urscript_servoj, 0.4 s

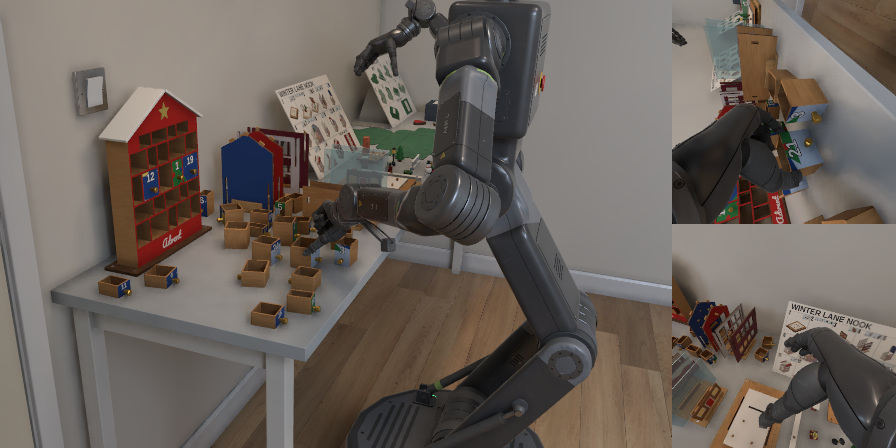R joints 3 61 34 99 90 -89 11, 381 -461 338, 0 50 -86, 100 0 0, 96, tips 15 -12 123, 21 106 124, 4 106 125, -13 107 122, -28 104 102. L joints -19 54 -30 124 26 -21 -52, 306 185 47, 70 5 -71, -7 100 0, 36, tips 15 -11 124, 15 -80 125, 7 -43 71, -10 -40 63, -21 -40 57. Torso joints 376. Base. Camera -179 1388 587, 32 -88 -35, -94 -35 3
servoj([0.0512, 1.0604, 0.5871, 1.7325, 1.5674, -1.5568, 0.1885]) # right
rq_move(0) # right
set_thumb([0.015, -0.012, 0.123]) # right
set_index([0.021, 0.106, 0.124]) # right
set_middle([0.004, 0.106, 0.125]) # right
set_ring([-0.013, 0.107, 0.122]) # right
set_little([-0.028, 0.104, 0.102]) # right
servoj([-0.3243, 0.9429, -0.5172, 2.1707, 0.4456, -0.3711, -0.9019]) # left
rq_move(160) # left
set_thumb([0.015, -0.011, 0.124]) # left
set_index([0.015, -0.080, 0.125]) # left
set_middle([0.007, -0.043, 0.071]) # left
set_ring([-0.010, -0.040, 0.063]) # left
set_little([-0.021, -0.040, 0.057]) # left
set_torso([0.376])
set_base([0.000, 0.000, 0.0000])

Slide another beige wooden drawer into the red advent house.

servoj([-0.3075, 1.0013, -0.4759, 2.2463, 0.4807, -0.4259, -0.8602]) # left
rq_move(201) # left
set_thumb([0.017, -0.039, 0.119]) # left
set_index([0.017, -0.054, 0.119]) # left
set_middle([0.007, -0.043, 0.067]) # left
set_ring([-0.010, -0.040, 0.060]) # left
set_little([-0.021, -0.040, 0.054]) # left
set_base([0.000, 0.000, 0.0001])
